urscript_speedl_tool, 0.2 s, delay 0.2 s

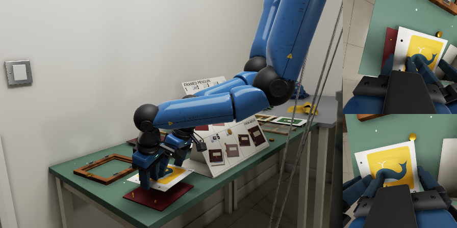R -25 371 873, -34 93 14, 56 8 83, 94. L -86 370 782, -8 94 34, 54 -25 80, 34. Base. Camera 433, -1 21 98, 100 5 0

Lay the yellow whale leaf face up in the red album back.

speedl(in_tool([-0.014, 0.000, -0.001, -0.01, 0.01, 0.01]), a=5) # right
rq_move(0) # right
speedl(in_tool([-0.015, 0.002, -0.002, 0.00, 0.00, 0.00]), a=5) # left
rq_move(166) # left
set_base([0.000, 0.000, 0.00])
